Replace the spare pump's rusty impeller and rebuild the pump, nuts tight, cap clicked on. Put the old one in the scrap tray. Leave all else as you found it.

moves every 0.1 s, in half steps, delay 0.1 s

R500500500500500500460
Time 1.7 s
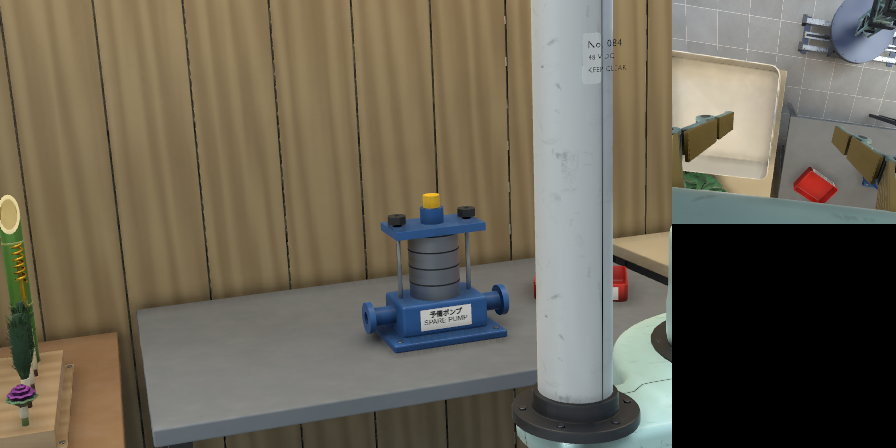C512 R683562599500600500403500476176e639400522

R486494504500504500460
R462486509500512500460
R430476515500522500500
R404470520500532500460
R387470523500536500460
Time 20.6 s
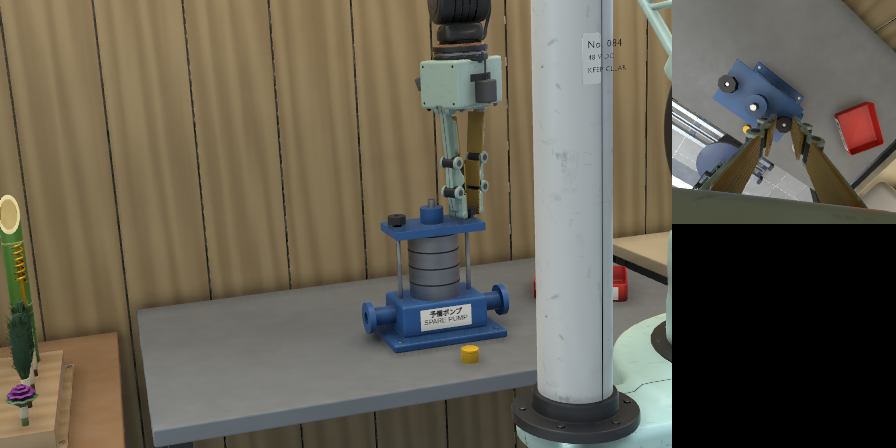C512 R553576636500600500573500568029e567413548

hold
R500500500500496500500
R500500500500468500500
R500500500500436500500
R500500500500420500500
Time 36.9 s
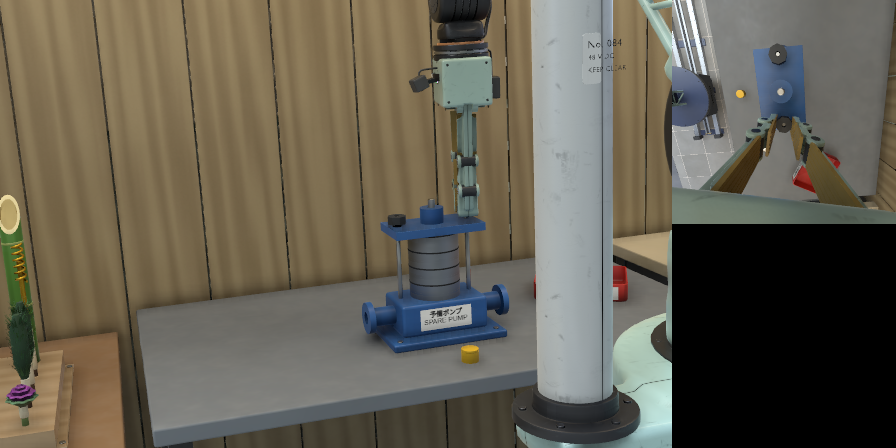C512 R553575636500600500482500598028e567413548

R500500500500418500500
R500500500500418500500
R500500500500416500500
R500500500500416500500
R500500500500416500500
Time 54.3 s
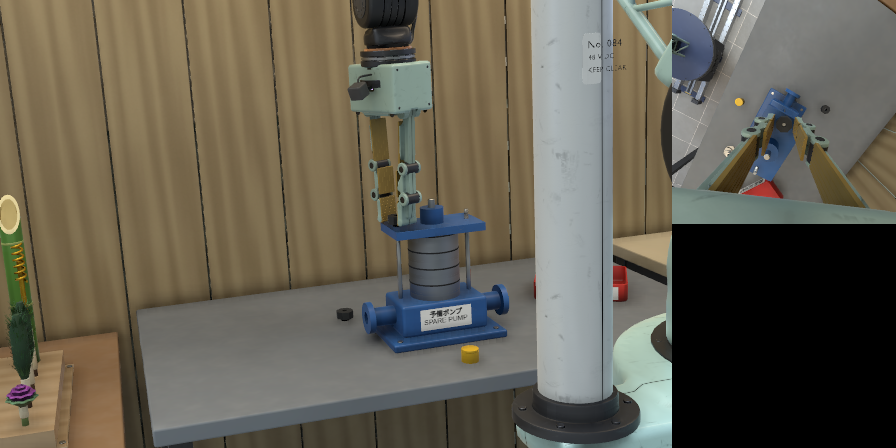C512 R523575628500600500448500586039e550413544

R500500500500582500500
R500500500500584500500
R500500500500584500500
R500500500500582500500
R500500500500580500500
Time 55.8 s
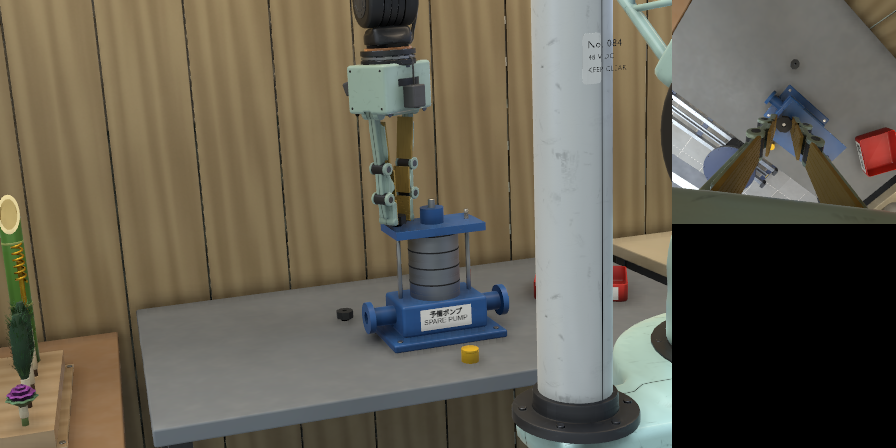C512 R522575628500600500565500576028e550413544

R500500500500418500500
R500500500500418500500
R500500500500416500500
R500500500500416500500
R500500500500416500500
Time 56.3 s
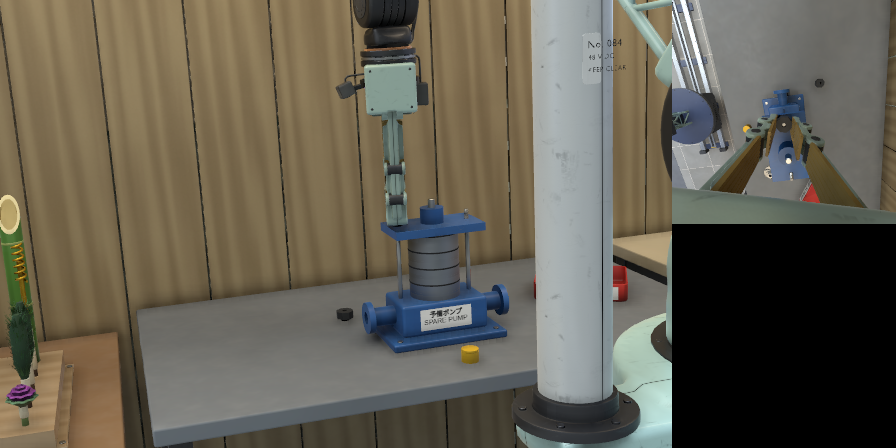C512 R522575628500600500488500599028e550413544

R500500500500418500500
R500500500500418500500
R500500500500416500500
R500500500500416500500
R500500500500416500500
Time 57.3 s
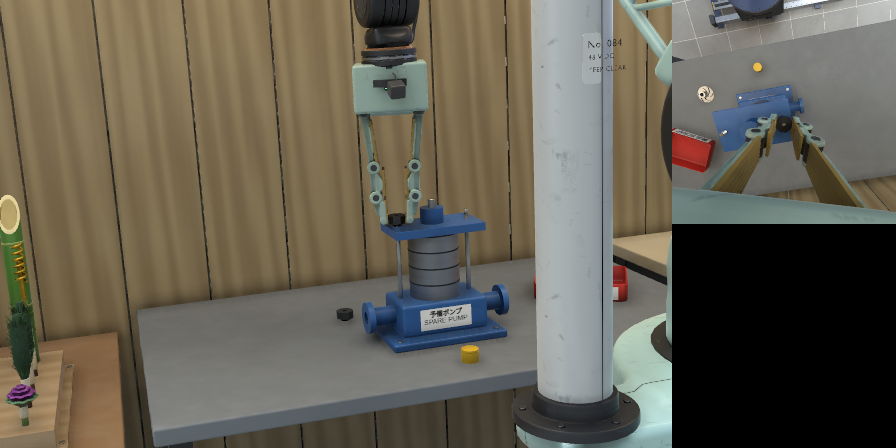C512 R523575628500600500400500492028e550413544

R500500500500416500500
R500500500500416500500
R500500500500416500500
R500500500500416500500
R500500500500418500500
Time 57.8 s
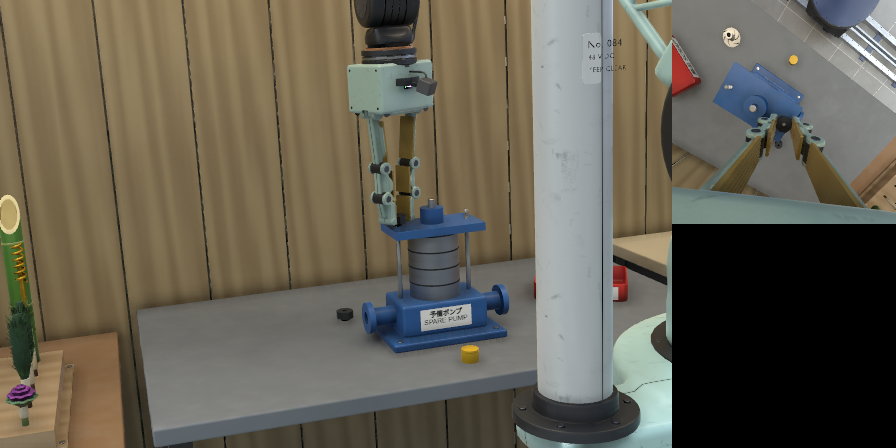C512 R523575628500600500429500430028e550413544

R500500500500418500500
R500500500500416500500
R500500500500416500500
R500500500500416500500
R500500500500418500500
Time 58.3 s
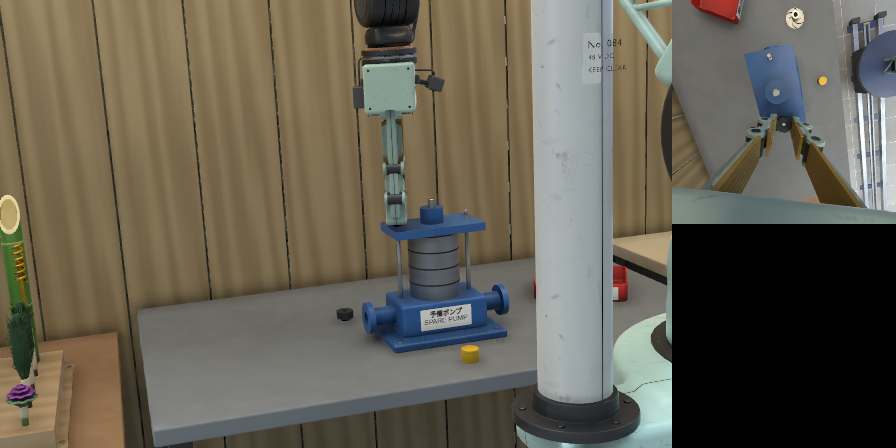C512 R523575628500600500505500400028e550413544

R500500500500418500500
R500500500500416500500
R500500500500416500500
R500500500500420500500
R500500500500446500500
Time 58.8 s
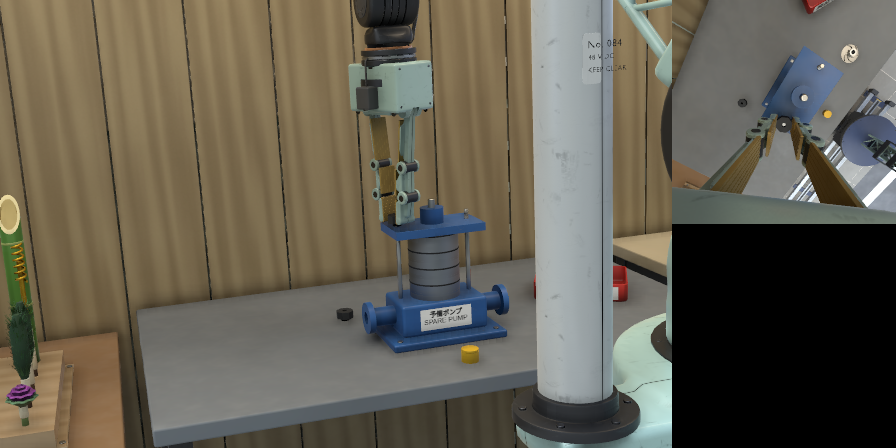C512 R523575628500600500572500431028e550413544

R500500500500478500500
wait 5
R500502500
hold
hold
R500502500500500500510
hold
hold
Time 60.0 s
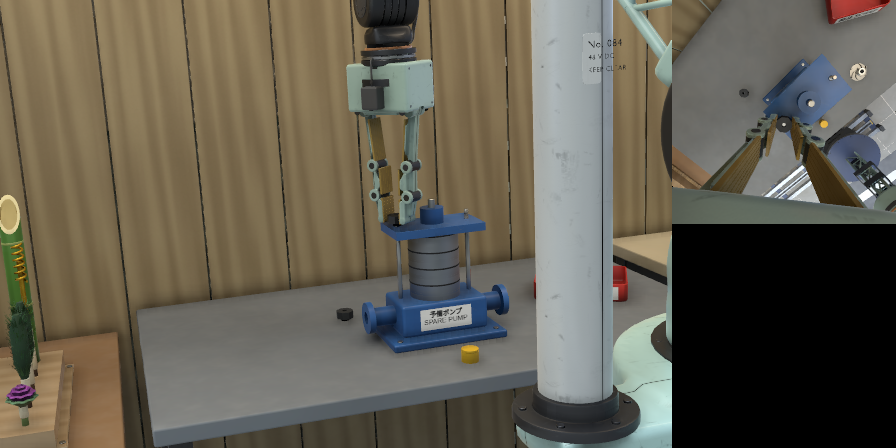C512 R523575628500600500578500438028e550413544

hold
R500500500500512500500
R500500500500544500500
R500500500500572500500
R500500500500582500500
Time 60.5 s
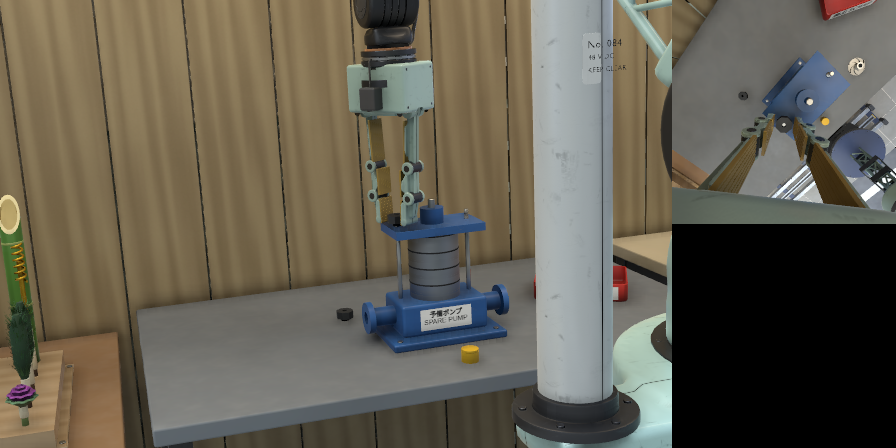C512 R523575628500600500569500428039e550413544

R500500500500584500500
R500502500500584500500
R500500500500584500500
R500500500500582500500
R500500500500582500500
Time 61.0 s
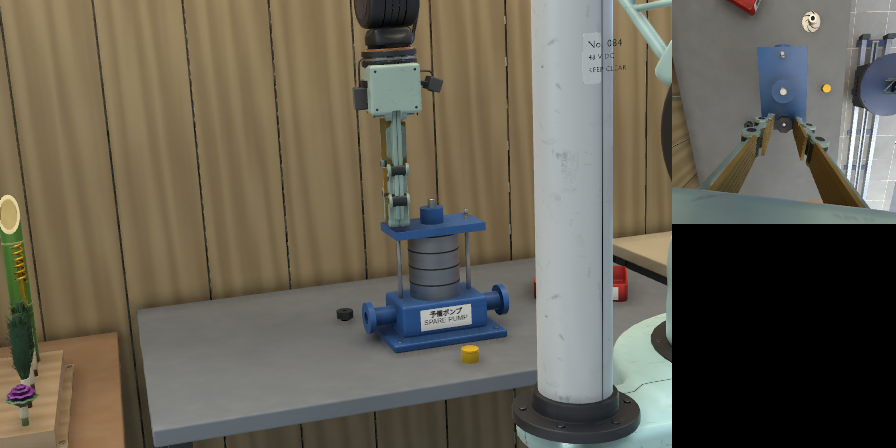C512 R523575628500600500500500400039e550413544

R500500500500584500500
R500500500500584500500
R500500500500582500500
R500500500500582500500
R500500500500584500500
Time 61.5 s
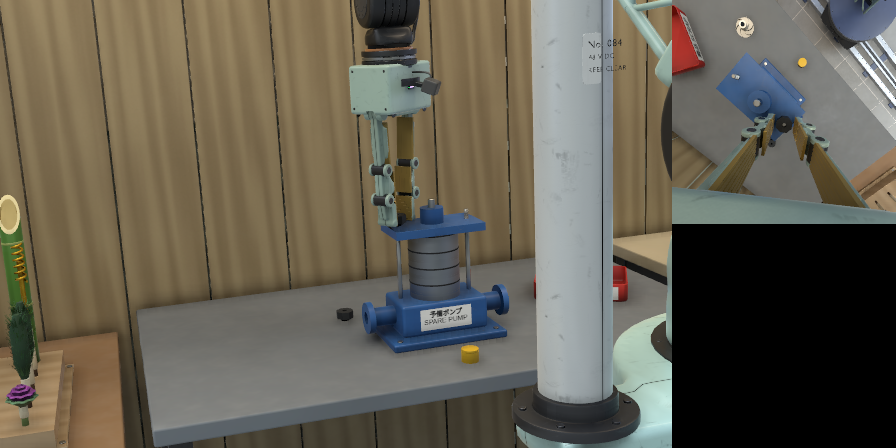C512 R523575629500600500426500433039e550413544

R499500498500584500500
R500500500500584500500
R500500500500582500500
R500500500500582500500
R500500500498584501500
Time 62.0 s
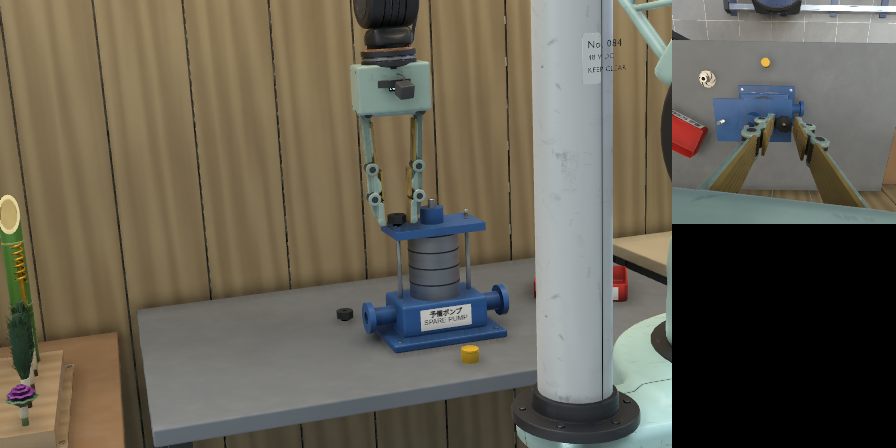C512 R523575628500600500400500503039e550413544

R500500500498584501500
R500500500500582500500
R500500500500582500500
R500500500500584500500
R500500500500584500500
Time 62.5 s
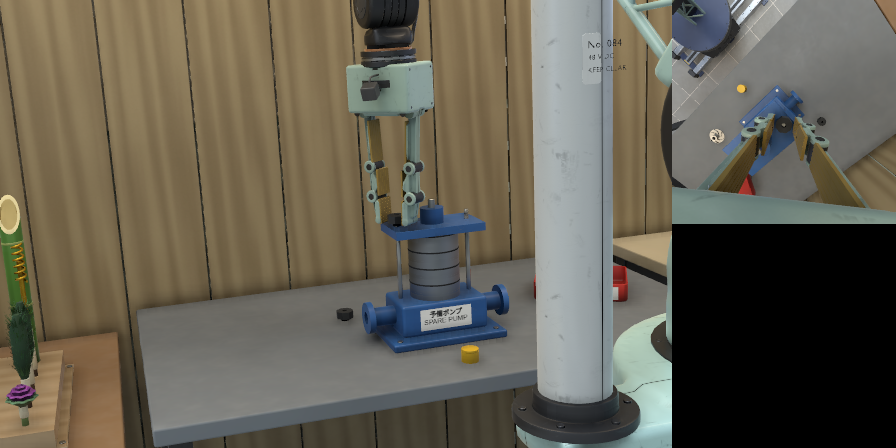C512 R522575628500600500430500572039e550413544

R500500500500584500500
R500500500500582500500
R500500500500582500500
R500500500500584500500
R500500500500584500500
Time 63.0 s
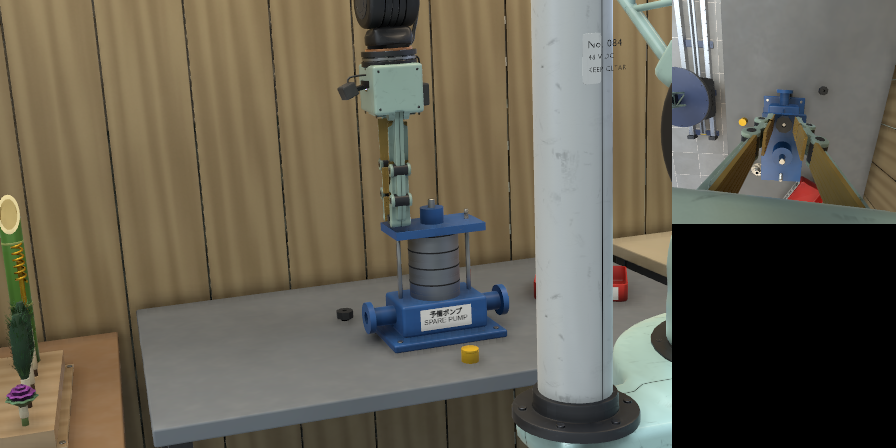C512 R522575628500600500500500600039e550413544

R500500500500582500500
R500500500500576500500
R500500500500562500480
R500500500500534500500
hold
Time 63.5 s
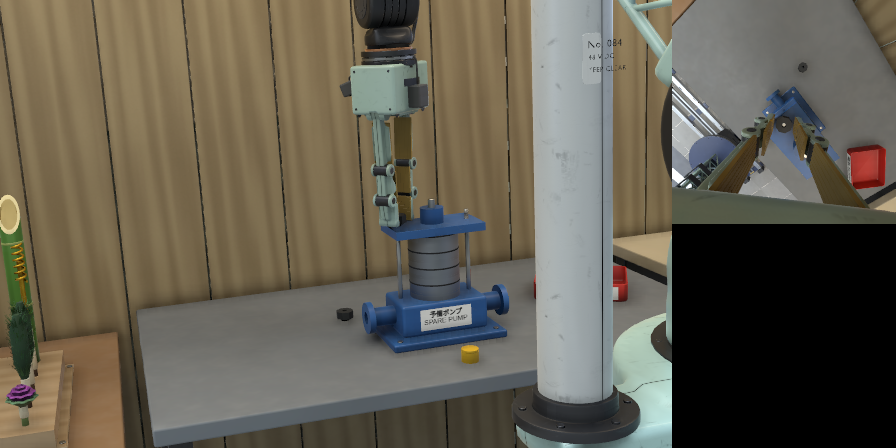C512 R522575628500600500561500579039e550413544

hold
hold
hold
R500500500500486500500
R500500500500456500500
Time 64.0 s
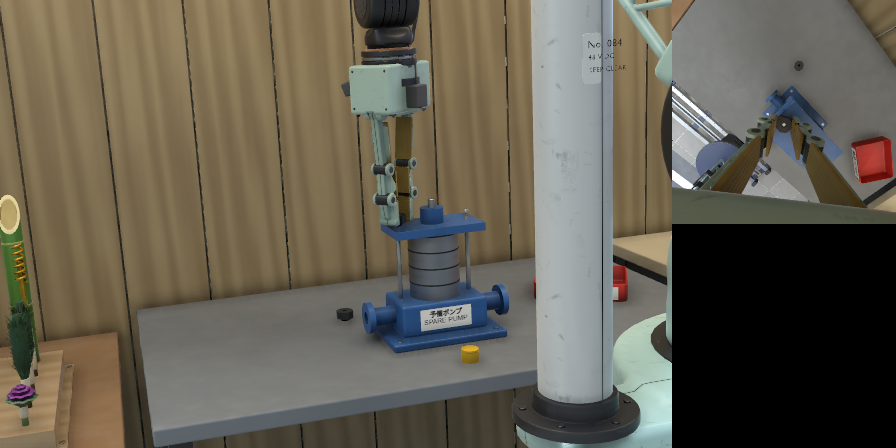C512 R523575628500600500562500578028e550413544

R500500500500428500500
R500500500500418500500
R500500500500416500500
R500500500500418500500
R500500500500418500500
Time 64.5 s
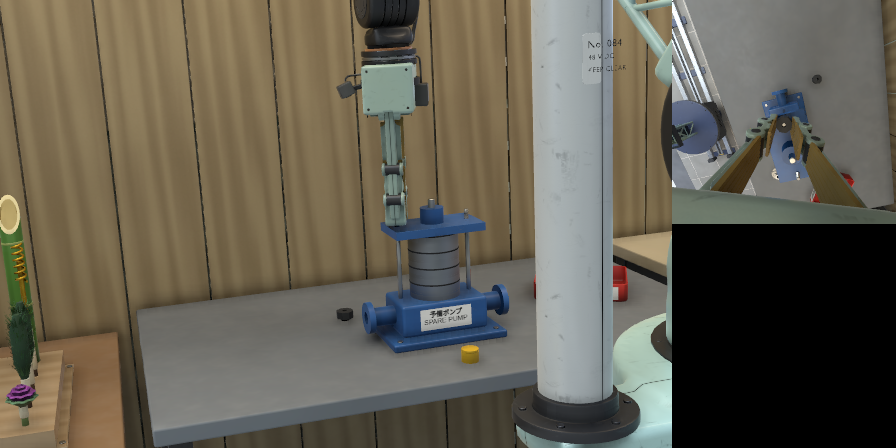C512 R523575628500600500507500600028e550413544

R500500500500416500500
R500500500500416500500
R500500500500416500500
R500500500500416500500
R500500500500416500500
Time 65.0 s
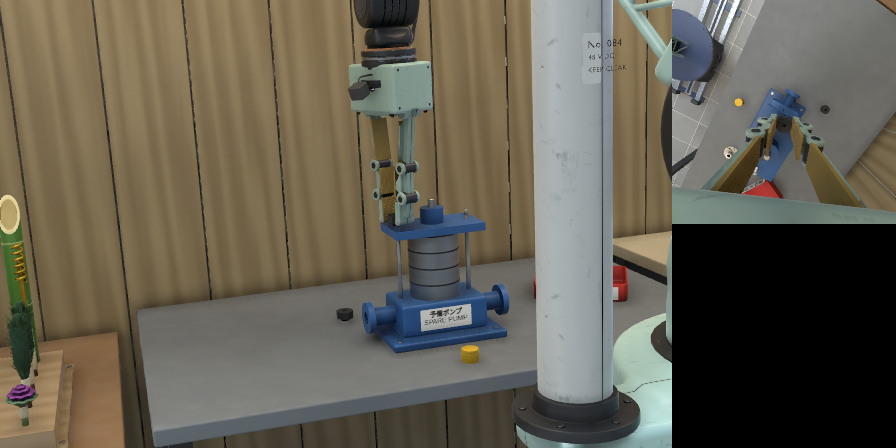C512 R523575628500600500430500572028e550413544

R500500500500418500500
R500500500500418500500
R500500500500416500500
R500500500500416500500
R500500500500416500500
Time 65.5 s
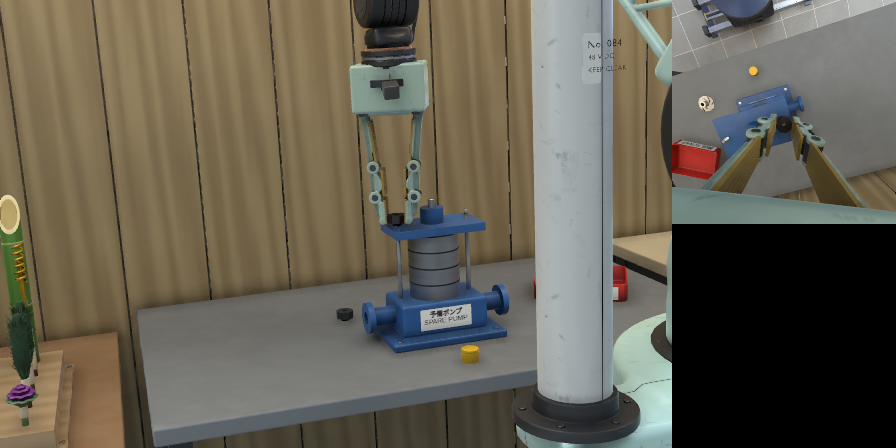C512 R523575628500600500401500511028e550413544

R500500500500416500500
R500500500500418500500
R500500500500418500500
R500500500500416500500
R500500500500416500500
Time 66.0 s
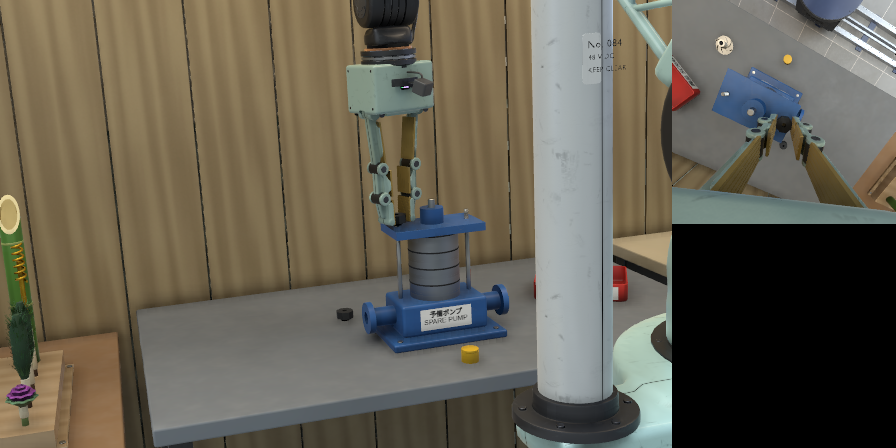C512 R523575628500600500421500439028e550413544

R500500500500416500500
R500500500500416500500
R500500500500416500500
R500500500500418500500
R500500500500418500500
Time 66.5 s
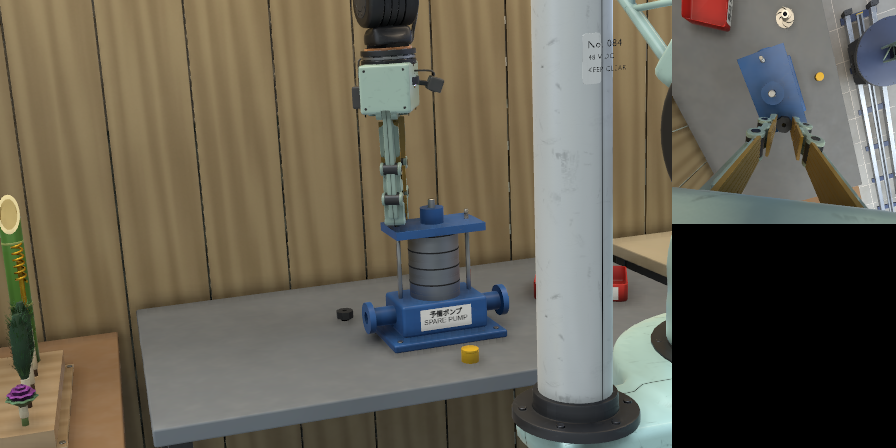C512 R523575628500600500486500401028e550413544

R500500500500416500500
R500500500500416500500
R500500500500416500500
R500500500500418500500
R500500500500420500500
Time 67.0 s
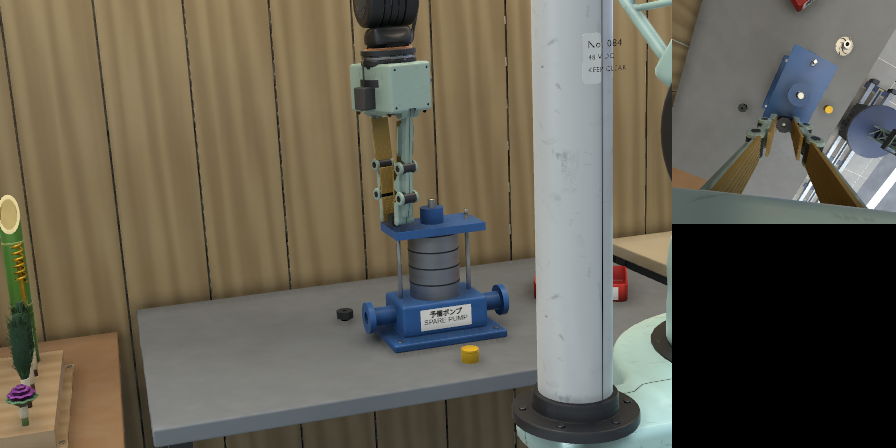C512 R523575628500600500559500419028e550413544

R500500500500442500500
R500500500500474500500
hold
hold
R500500500500500500510
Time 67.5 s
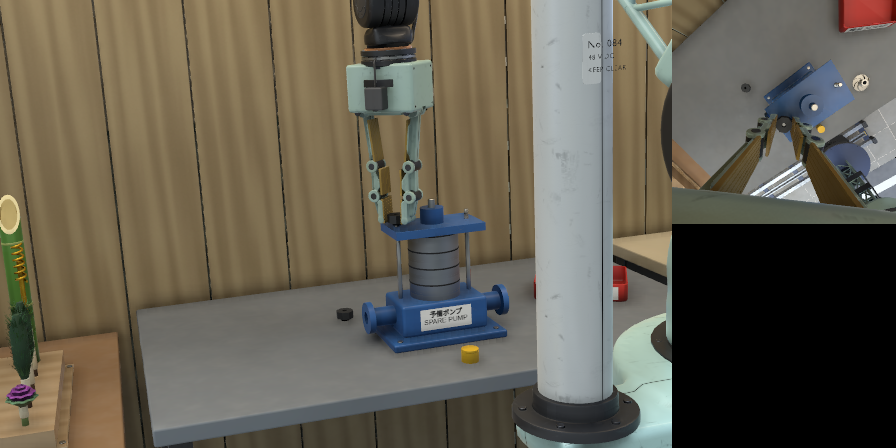C512 R523575628500600500586500449028e550413544

hold
hold
hold
R500500500500510500500
R500500500500540500500
